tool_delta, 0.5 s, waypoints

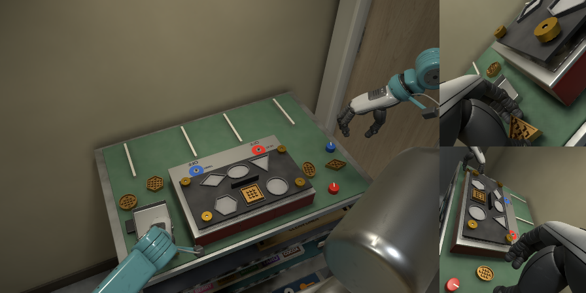R 329 638 634, -1 100 1, -97 -1 24, 36, tips 15 21 124, 23 73 125, 6 73 125. L -158 822 422, 0 100 0, 25 0 -97, 31, tips 15 -22 124, 24 -65 126, 6 -70 125. Base. Camera 1683, -2 73 68, 100 3 0

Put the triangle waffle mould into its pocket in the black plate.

R500500500500500500501t500500500i500500500m500500500 L501499496500500500485t501489498i499506498m501504499 B500500500
